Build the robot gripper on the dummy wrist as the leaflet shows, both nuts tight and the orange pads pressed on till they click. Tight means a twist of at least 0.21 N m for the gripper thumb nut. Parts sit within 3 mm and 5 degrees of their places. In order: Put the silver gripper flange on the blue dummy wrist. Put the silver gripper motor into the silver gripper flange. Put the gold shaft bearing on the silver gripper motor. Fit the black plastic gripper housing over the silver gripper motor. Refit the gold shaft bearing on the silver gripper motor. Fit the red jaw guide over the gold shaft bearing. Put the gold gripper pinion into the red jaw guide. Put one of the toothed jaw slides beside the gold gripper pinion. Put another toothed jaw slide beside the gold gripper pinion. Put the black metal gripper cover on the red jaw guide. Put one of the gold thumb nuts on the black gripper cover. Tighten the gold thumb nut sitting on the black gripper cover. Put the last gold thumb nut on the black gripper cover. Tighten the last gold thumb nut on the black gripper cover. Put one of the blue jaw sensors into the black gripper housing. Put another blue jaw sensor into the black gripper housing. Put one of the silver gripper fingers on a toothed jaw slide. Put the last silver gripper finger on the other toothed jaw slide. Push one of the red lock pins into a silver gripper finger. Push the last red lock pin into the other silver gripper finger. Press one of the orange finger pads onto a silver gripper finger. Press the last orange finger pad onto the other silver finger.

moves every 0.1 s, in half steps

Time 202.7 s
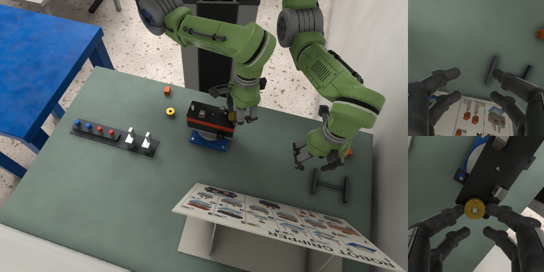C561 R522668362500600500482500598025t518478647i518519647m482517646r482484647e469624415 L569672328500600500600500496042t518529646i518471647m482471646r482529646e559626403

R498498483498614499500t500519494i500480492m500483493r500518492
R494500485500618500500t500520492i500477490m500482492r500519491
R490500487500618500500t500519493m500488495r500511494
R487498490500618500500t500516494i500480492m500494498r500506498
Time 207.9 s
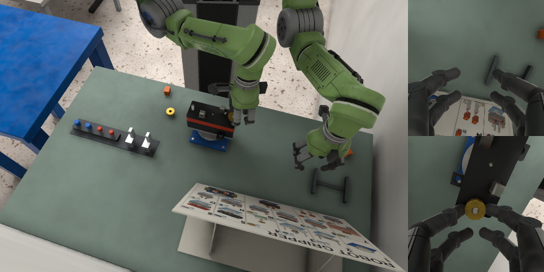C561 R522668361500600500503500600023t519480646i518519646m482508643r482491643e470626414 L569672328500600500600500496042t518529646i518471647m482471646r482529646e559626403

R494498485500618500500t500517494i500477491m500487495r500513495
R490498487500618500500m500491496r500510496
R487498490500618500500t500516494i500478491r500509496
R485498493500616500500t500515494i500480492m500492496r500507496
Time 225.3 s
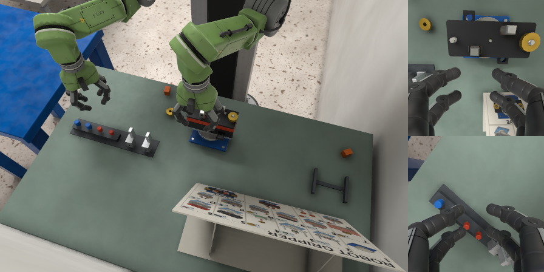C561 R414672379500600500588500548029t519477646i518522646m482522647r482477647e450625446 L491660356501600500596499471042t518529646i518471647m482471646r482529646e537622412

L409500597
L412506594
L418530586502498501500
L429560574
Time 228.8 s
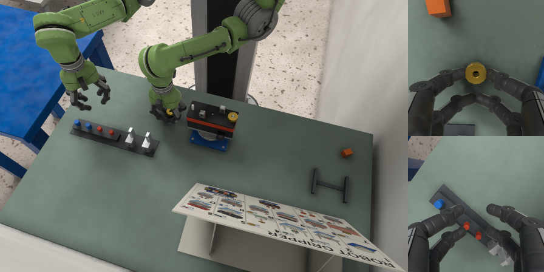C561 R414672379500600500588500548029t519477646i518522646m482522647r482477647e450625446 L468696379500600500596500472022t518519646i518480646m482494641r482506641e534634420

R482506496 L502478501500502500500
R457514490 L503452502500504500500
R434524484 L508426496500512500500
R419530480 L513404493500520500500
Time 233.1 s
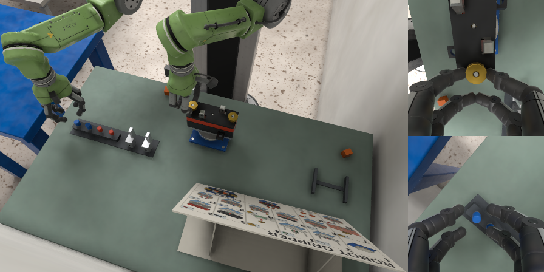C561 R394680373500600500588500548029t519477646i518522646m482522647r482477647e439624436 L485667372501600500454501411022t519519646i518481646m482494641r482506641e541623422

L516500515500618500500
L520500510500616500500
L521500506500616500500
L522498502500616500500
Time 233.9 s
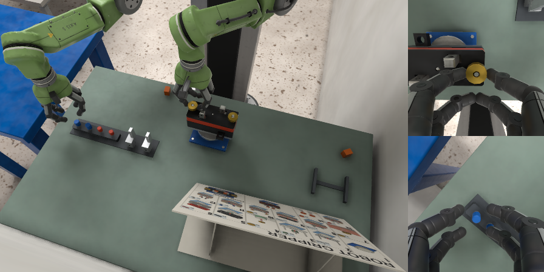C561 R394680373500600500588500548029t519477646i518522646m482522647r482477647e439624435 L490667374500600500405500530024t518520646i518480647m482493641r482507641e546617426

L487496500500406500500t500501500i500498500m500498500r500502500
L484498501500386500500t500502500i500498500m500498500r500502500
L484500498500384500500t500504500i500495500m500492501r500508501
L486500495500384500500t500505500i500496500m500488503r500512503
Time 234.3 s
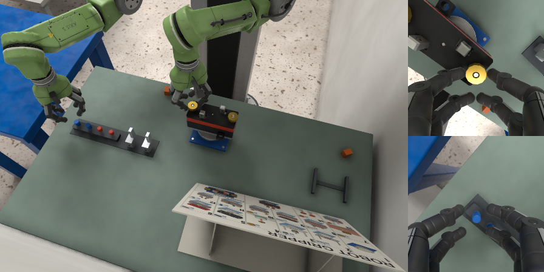C561 R394680373500600500588500548029t519477646i518522646m482522647r482477647e440624436 L487667374500600500411500453030t518523646i518477647m482490642r482510642e543621424

L490500490500384500500t500502500i500498500m500487504r500513504
L493500487500384500500m500490504r500510504
L494498485500382500500t500498501i500503500m500498503r500502503
L499498484500382500500t500492500i500506499m500502501r500498501
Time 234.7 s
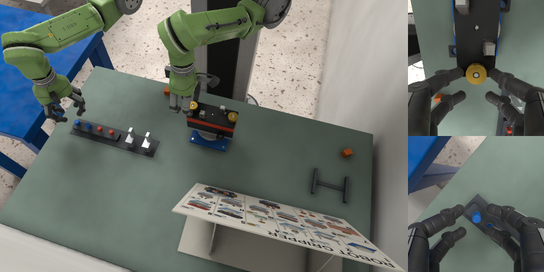C561 R394680373500600500588500548029t519477646i518522646m482522647r482477647e440624436 L485667371500600500481500402034t518525646i518475647m482478646r482522646e540624421

L504500485500392500500t500493500i500506500m500504500r500496500
L503500492500434500500t500494500i500505500m500505500r500495500
L503498500500486500500t500499500i500501500m500501500r500499500
L501498508500546500500t500493497i500510496m500509497r500491497
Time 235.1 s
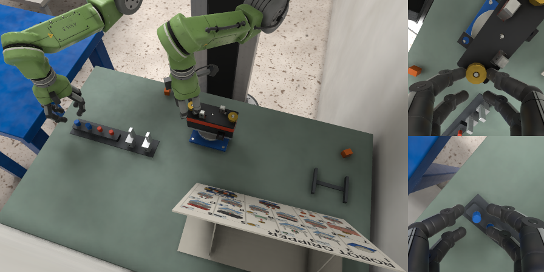C561 R394680373500600500588500548029t519477646i518522646m482522647r482477647e439624436 L485667368500600501530501405025t518520647i518479647m482482647r482518647e539626419

L501500516499594502500t500487494i500518492m500516493r500484493
L504500521499614502500t500484493i500523490m500520491r500480491
L508498519500616500500
L512498517500616500500t500483494i500523491m500510496r500490496
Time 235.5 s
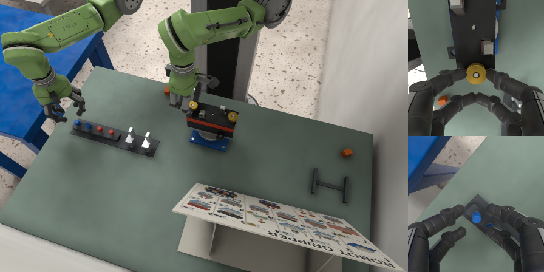C561 R394680373500600500588500548029t519477646i518522646m482522647r482477647e439624436 L485667372500600500454500411022t518519646i518480646m482494641r482506641e541623422

L515498514500618500500
L517498511500616500500
L519498508500616500500
L520498503500618500500t500485494i500521492m500508497r500492497
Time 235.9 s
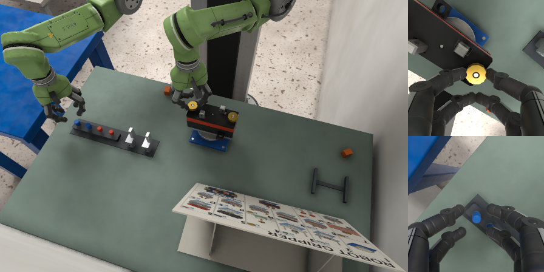C561 R394680373500600500588500548029t519477646i518522646m482522647r482477647e439624436 L488667374500600500402500481022t518519647i518481646m482494642r482506642e544620425

L519498502500608500500t500489496i500515495m500505498r500495498
L513498500500566500500t500496499i500505499m500502499r500498499
L504498501500514500500t500501500i500499500m500500499r500500499
L496498502500454500500t500501500i500499500m500499500r500501500
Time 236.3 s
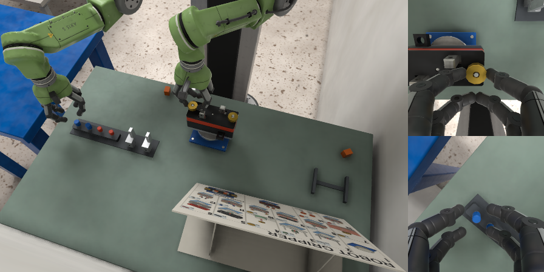C561 R394680373500600500588500548029t519477646i518522646m482522647r482477647e439624436 L490667374500600500405500530024t519520647i518480647m482493642r482507643e546617426

L488498503500406500500t500501500i500498500m500498500r500502500
L483498499498386499500t500501500i500498500m500498500r500502500
L484500495498384499500t500505499i500494499m500492501r500508501
L488500493499382502500i500495500m500487503r500513503
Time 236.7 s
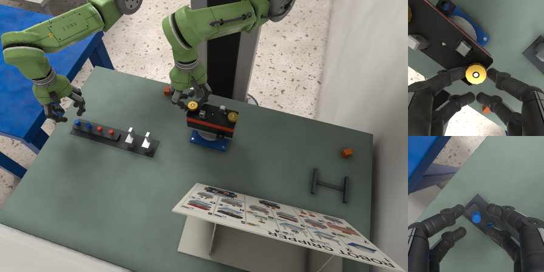C561 R394680373500600500588500548029t519477646i518522646m482522647r482477647e439624435 L487667374501600500411501454030t518523647i518477646m482490643r482509643e543621424

L490498490499384502500t500503499i500497500m500486503r500514503
L493500487500384500500i500500501m500489503r500511503
L494500485500382500500t500498501i500502501m500500502r500500502
L499500484500382500500t500492500i500508500m500503501r500497501
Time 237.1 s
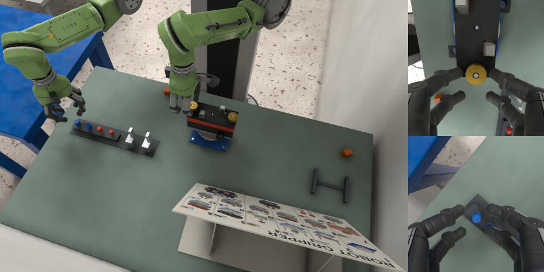C561 R394680373500600500588500548029t519477646i518522646m482522647r482477647e440624436 L485667371500600500481500402035t518525646i518474647m482477646r482523646e540624421

L501498486500392500500t500490500i500506499
L502498491500434500500t500495500i500506500m500505500r500495500
L503498500500486500500t500499500i500502500m500501500r500499500
L503500510500546500500t500494498i500511497m500509497r500491497
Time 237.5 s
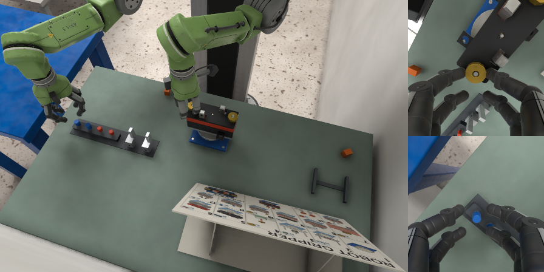C561 R394680373500600500588500548029t519477646i518522646m482522647r482477647e439624436 L485667368500600500531500405025t518520647i518478647m482483647r482517647e539626419

L502500517500594500500t500488495i500519492m500516493r500483493
L504498521499614502500t500484493i500524490m500520491r500480491
L508498519499618502500i500522491m500514494
L511498516500618500500t500484493i500522491m500510496r500491496
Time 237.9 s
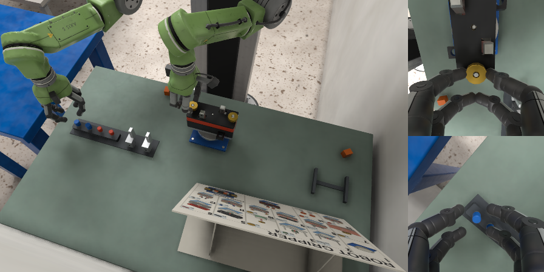C561 R394680373500600500588500548029t519477646i518522646m482522647r482477647e439624436 L485667372500600500453500412022t519519646i518480646m482494642r482506642e541624422

L515498514500616500500t500484494i500522492m500509497
L517498511500616500500t500485495i500522492m500508497r500492497
L519498508500616500500i500521492
L520498503500616500500t500486495m500507497r500493497
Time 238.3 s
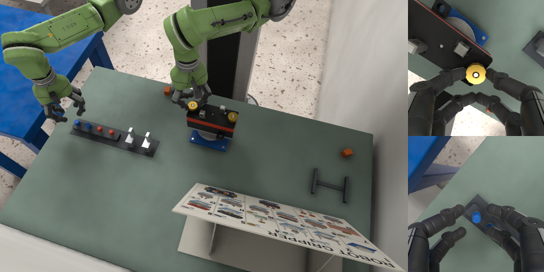C561 R394680373500600500588500548029t519477646i518522646m482522647r482477647e439624436 L488667374500600500402500481022t519519647i518480647m482494642r482506642e544620425

L518500499500608500500t500489496i500515495m500505498r500495498
L513498500500568500500t500496498i500505498m500502499r500498499
L504498501500516500500t500501500i500499500m500499500r500501500
L494498501500454500500t500501500i500499500m500499500r500501500
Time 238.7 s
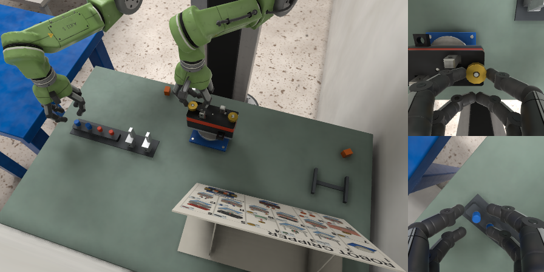C561 R394680373500600500588500548029t519477646i518522646m482522647r482477647e439624435 L490667374500600500405500531024t519520647i518479647m482493643r482507643e546618426

L486498502500406500500t500501500i500498500m500498500r500502500
L484498501500386500500t500502500i500498500m500498500r500502500
L484500498500382500500t500505500i500494500m500492501r500508501
L486500495500382500500t500505500m500487503r500513503
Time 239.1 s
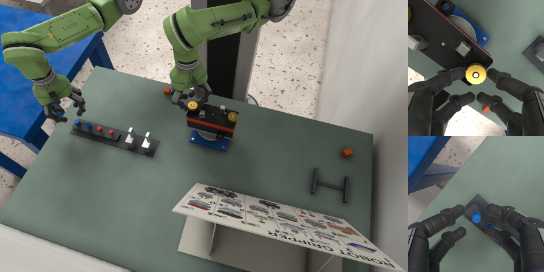C561 R394680373500600500588500548029t519477646i518522646m482522647r482477647e439624435 L487667374500600500412500453030t519523647i518477647m482491643r482510643e543621424

L490500490500384500500t500502500i500497500m500486503r500513503
L493498487500384500500i500501500m500489503r500510503
L494498485500382500500t500496500i500504500m500501502r500500502
L499500484500384500500t500494500i500509500m500503501r500497501
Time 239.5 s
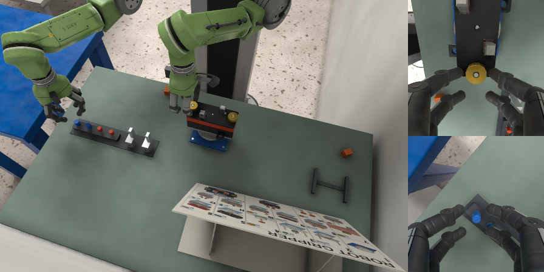C561 R394680373500600500588500548029t519477646i518522646m482522647r482477647e439624436 L485667371500600500481500402034t519525647i518475647m482477647r482522647e540625421

L502500484500392500500t500494500i500506500m500505500r500495500
L503498490500432500500t500494500i500506500m500505500r500495500
Lt500497498i500505498m500505498r500495498
Lt500491496i500514495m500513495r500488495
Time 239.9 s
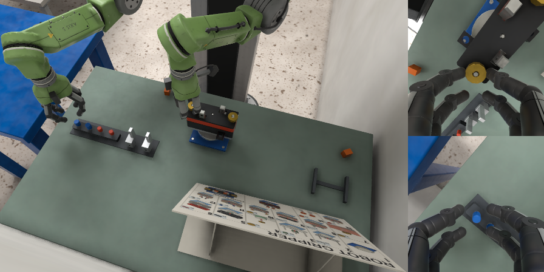C561 R394680373500600500588500548029t519477646i518522646m482522647r482477647e439624436 L485667368500600501533501406025t518520647i518479647m482484647r482516647e539626419

Lt500486494i500522491m500519492r500481492
L502498504498508499500t500485494i500522490m500517492r500483492
L503498510500550500500t500485494i500522491m500511495r500489495
L501498516500594500500i500521491m500508496r500492496
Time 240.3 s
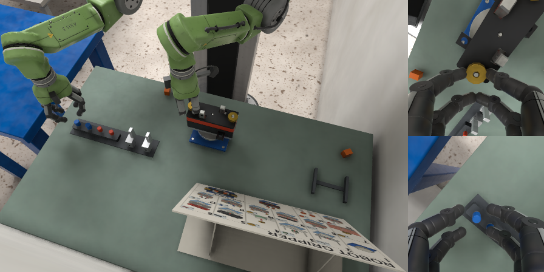C561 R394680373500600500588500548029t519477646i518522646m482522647r482477647e439624436 L485667369500600500517500401022t518519646i518481646m482494642r482506642e539626420

L504498518500612500500t500486495i500520492m500507497r500493497
L508498519500618500500t500487495i500519493
L512498517500618500500
L515498514500616500500
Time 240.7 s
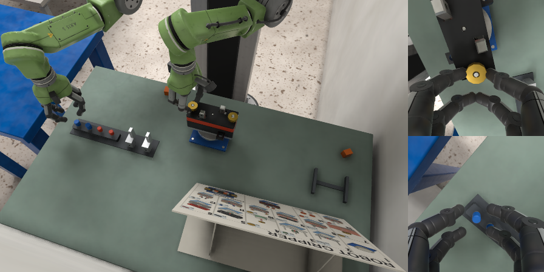C561 R394680373500600500588500548029t519477646i518522646m482522647r482477647e439624436 L486667373501600500435501424022t518519646i518481646m482494642r482506642e542623423

L518498509500616500500i500518493m500506497r500494497
L521498506500616500500t500488495
L520498503500616500500
L518498499500608500500t500491497i500514495m500504498r500496498
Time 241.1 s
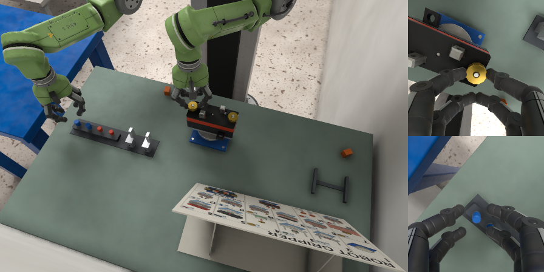C561 R394680373500600500588500548029t519477646i518522646m482522647r482477647e439624435 L490667374501600500401501513022t518519646i518481646m482494642r482506642e546618426

L511498499500568500500t500497499i500505498m500501499r500499499
L504496501500516500500t500501500i500499500m500499500r500501500
L494496501500454500500t500501500i500499500m500499500r500501500
L486498502499406502500t500501500i500498500m500498500r500502500
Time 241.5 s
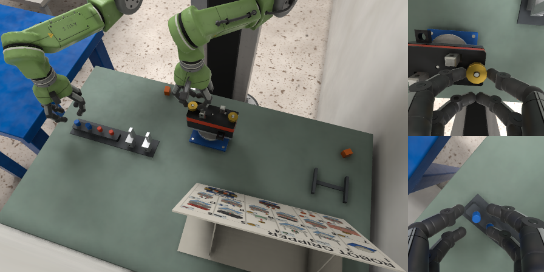C561 R394680373500600500588500548029t519477646i518522646m482522647r482477647e439624435 L490667374501600500402501517026t518521647i518479647m482493643r482508643e545619425

L484500501500386500500t500502500i500498500m500498500r500502500
L486500499500384500500t500505500i500495500m500492501r500508501
L486500495500382500500t500505500m500487503r500513503
L489500491500382500500t500502500i500497500m500486503r500513503
